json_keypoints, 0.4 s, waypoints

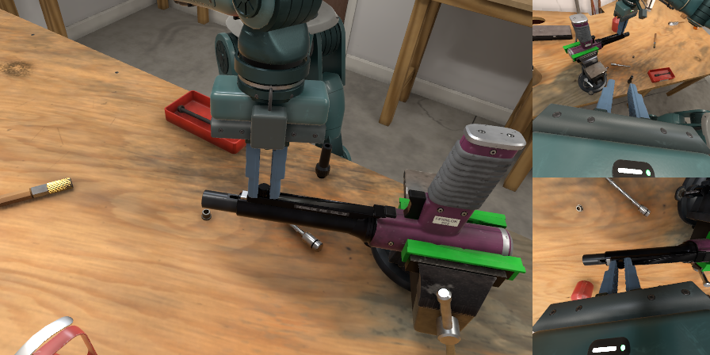R 585 -422 169, 12 -6 -99, 52 86 1, 13. L 538 -12 320, 5 -84 -54, -100 -5 -1, 24. Base. Camera 869 -603 514, -60 39 -70, 49 87 6
{"right": {"points": [570.8, -414.4, 287.5, 576.2, -435.8, 168.4, 593.2, -407.7, 168.6]}, "left": {"points": [532.3, 88.7, 384.9, 515.8, -13.1, 319.7, 560.1, -10.9, 320.1]}, "base": [0.0, 0.0, 0.000]}

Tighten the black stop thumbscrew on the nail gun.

{"right": {"points": [570.4, -415.7, 287.4, 574.5, -424.3, 167.4, 594.1, -421.1, 169.5]}, "left": {"points": [532.2, 88.4, 385.0, 515.7, -13.4, 319.7, 560.0, -11.2, 320.1]}}
